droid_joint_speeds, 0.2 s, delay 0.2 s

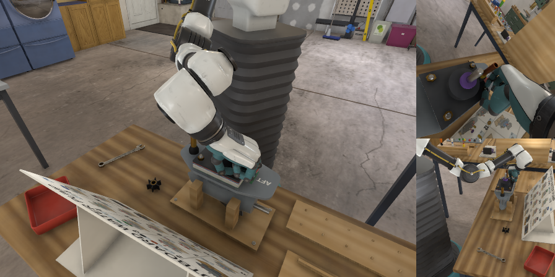R joints 35 34 67 64 -95 -72, 510 -399 192, 0 0 -100, 42 91 0, 1, tips 17 35 105, 19 59 107, 7 43 71, -9 40 63, -21 39 57. Torso joints 450. Base. Camera 797 -609 562, -71 35 -61, 44 90 1

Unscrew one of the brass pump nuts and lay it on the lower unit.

[-0.01, 0.00, 0.01, 0.01, -0.03, -0.04, 0.95, -0.002, -0.046, 0.021, -0.007, 0.043, 0.016, 0.000, 0.000, 0.007, 0.000, -0.001, 0.007, -0.007, 0.000, 0.007, 0.000, 0.000, 0.000, 0.00]
